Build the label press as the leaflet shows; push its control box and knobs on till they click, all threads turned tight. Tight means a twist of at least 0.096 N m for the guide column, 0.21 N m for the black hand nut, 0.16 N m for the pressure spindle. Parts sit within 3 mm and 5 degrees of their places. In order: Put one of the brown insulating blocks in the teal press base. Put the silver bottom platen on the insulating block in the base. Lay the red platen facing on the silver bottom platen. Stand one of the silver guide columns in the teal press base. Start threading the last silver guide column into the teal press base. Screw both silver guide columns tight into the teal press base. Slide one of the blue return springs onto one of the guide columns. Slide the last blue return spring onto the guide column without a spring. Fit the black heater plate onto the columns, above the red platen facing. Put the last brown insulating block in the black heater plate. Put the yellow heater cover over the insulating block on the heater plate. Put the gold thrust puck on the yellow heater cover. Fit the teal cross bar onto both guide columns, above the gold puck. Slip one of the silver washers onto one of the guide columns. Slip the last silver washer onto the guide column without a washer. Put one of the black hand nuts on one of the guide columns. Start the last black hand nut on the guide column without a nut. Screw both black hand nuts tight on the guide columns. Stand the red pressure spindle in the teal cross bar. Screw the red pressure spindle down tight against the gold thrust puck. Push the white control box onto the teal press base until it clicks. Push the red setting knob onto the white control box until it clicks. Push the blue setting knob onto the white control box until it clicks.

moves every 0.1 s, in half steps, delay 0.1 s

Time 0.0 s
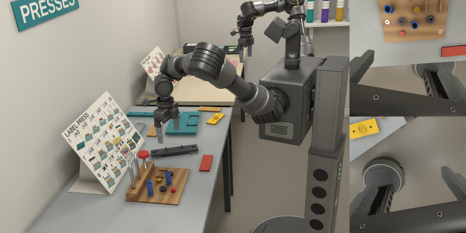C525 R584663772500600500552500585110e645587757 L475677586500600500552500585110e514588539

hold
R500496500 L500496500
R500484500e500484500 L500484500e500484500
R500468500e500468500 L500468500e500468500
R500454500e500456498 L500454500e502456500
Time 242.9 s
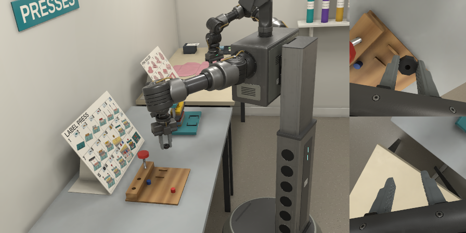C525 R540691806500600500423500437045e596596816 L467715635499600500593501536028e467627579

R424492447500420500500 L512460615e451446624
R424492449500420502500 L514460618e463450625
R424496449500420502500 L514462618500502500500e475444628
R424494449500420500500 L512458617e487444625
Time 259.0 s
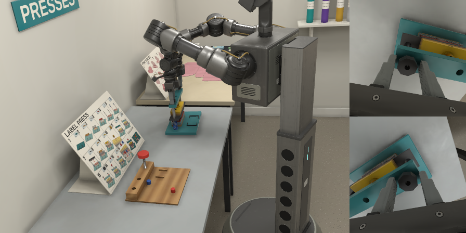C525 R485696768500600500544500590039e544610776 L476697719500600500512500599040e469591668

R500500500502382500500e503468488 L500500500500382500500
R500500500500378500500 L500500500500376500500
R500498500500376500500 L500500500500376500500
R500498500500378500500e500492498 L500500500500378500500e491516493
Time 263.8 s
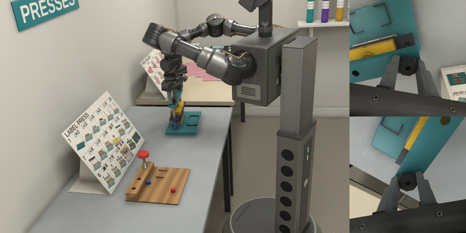C525 R485696768501600500411501454028e544611775 L476697719500600500431500428029e467594667

R498500500500622500500e502498502 L498500502500624500500e500502500
R498500500500622500500e502500502 L498500502500622502500e498504500
R498500500500622502500e502500504 L498500502500622502500
R498500500500622502500e502500504 L498500502500622500500e498500498
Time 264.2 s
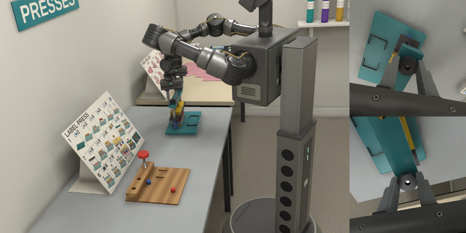C525 R485696768500600499408501540028e544610775 L476697719500600500400500508029e467595667

R498500502500622500500e502500502 L500500502502622500500
R498500502500624500500e502498502 L500500502502624500500e502498500
R500500500502624500500e502498502 L500500500502624500500e500502500
R500500500500622500500e500498500 L500500500500622500500
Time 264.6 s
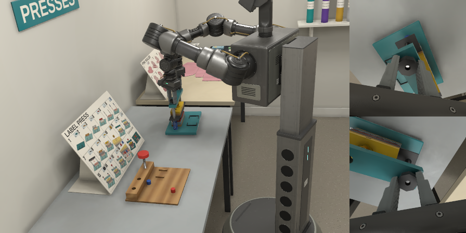C525 R485696768500600499473501596028e544610776 L476697719500600500443500582029e467594667

R500500500500622500500e502498502 L500500500500622500500
R500500500500614500500 L500500500502614500500
R500500500500574500500 L500500500500576500500
R500500500500530500500
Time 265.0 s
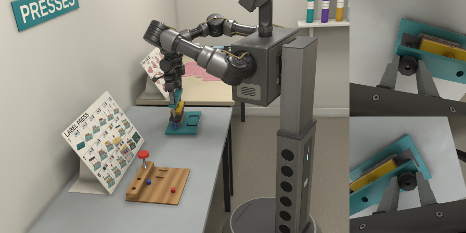C525 R485696768500600500545500589028e544611776 L476697719501600500514500599029e469592668

hold
hold
R500500500500500500511 L500500500500500500511
R500500500500498500500 L500500500500498500500
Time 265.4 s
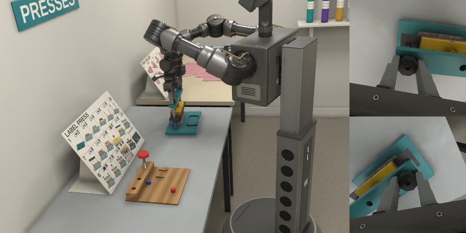C525 R485696768500600500557500582028e544612777 L476697719501600500527500596029e469591669

hold
R500500500500494500500 L500500500500494500500
R500498500500480500500 L500500500500480500500
R500498500500460500500 L500500500500460500500
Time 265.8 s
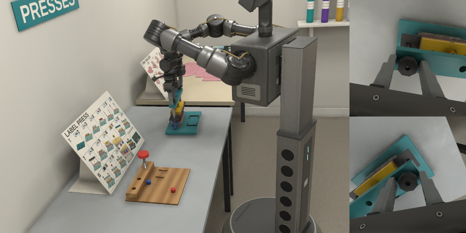C525 R485697768500600500555500583039e544612777 L476697719501600500525500597040e469591669

R500500500500426500500 L500500500502426500500
R500500498500398500500e501474490 L500500500502398500500
R500500498500382500500 L502500500500382500500
R500498500502378500500 L500498500500378500500
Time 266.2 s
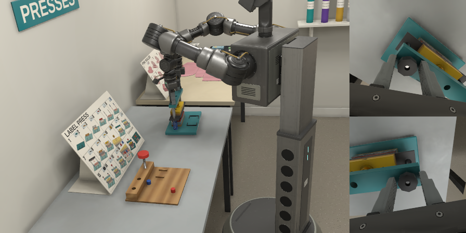C525 R485696768500600500499500600039e544609775 L476697719500600501467500594040e467594667

R500500502500376500500 L500500500500376500500
R500500500500378500500e501488494 L500500500500378500500
R500500500500378500500e500496498 L500500500500378500500
R500500500500376500500e500500500 L500500500500376500500
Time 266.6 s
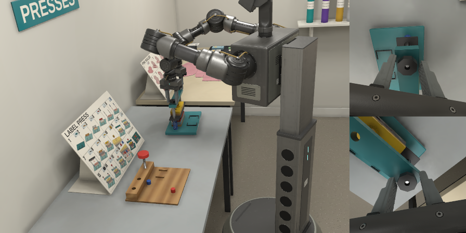C525 R485696768500600500429500571039e544604773 L476697719500600501410500544040e465599665

R500500498500376500500e500498498 L500500500500376500500
R500500498500376500500e500498498 L500500500500376500500
R502500500500378500500e500500500 L500500500500378500500
R502498500500380500500e500502502 L502500498500378500500
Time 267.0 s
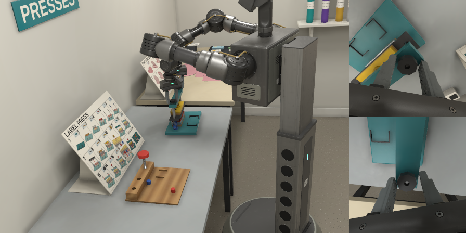C525 R484696768500600500403500477039e544604773 L476697719500600501415500447040e463603664

R500500500500380500500e500502502 L502500500500378500500e500504500
R500500500500378500500e500500500 L500500500500380500500e504494504
R502500500500376500500e500500500 L500500500500378500500
R502500500500378500500e500500500 L500500498500378500500e502498502
